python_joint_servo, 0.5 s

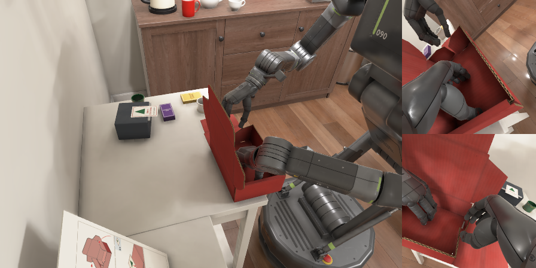R joints 9 25 -28 117 14 -61 45, 444 -100 863, 17 37 -91, 98 -2 17, 25, tips 15 27 124, 21 67 125, 4 67 125, -13 68 122, -27 70 109. L joints 44 26 -57 80 77 -65 -59, 455 58 797, 6 0 -100, 4 100 0, 72, tips 15 -3 124, 20 -90 125, 4 -91 125, -13 -93 122, -27 -91 109. Torso joints 343. Base. Camera 736 518 1444, -20 -71 -68, -96 27 0
right.servo_j([0.157, 0.437, -0.486, 2.044, 0.241, -1.063, 0.792])
right.gripper.move(0.025)
right.move_thumb(0.015, 0.027, 0.124)
right.move_index(0.021, 0.067, 0.125)
right.move_middle(0.004, 0.067, 0.125)
right.move_ring(-0.013, 0.068, 0.122)
right.move_little(-0.027, 0.070, 0.109)
left.servo_j([0.762, 0.455, -0.994, 1.391, 1.352, -1.127, -1.029])
left.gripper.move(0.072)
left.move_thumb(0.015, -0.003, 0.124)
left.move_index(0.020, -0.090, 0.125)
left.move_middle(0.004, -0.091, 0.125)
left.move_ring(-0.013, -0.093, 0.122)
left.move_little(-0.027, -0.091, 0.109)
torso.move(0.343)
base.move(0.000, 0.000, 0.000)

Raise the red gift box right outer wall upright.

right.servo_j([0.086, 0.591, -0.385, 2.163, 0.450, -1.090, 0.778])
right.gripper.move(0.036)
right.move_thumb(0.015, 0.021, 0.124)
right.move_index(0.021, 0.073, 0.125)
right.move_middle(0.004, 0.073, 0.125)
right.move_ring(-0.013, 0.074, 0.122)
right.move_little(-0.027, 0.075, 0.109)
left.servo_j([0.751, 0.452, -0.999, 1.373, 1.354, -1.122, -1.050])
left.gripper.move(0.074)
left.move_thumb(0.015, -0.002, 0.124)
left.move_index(0.021, -0.091, 0.125)
left.move_little(-0.028, -0.094, 0.107)
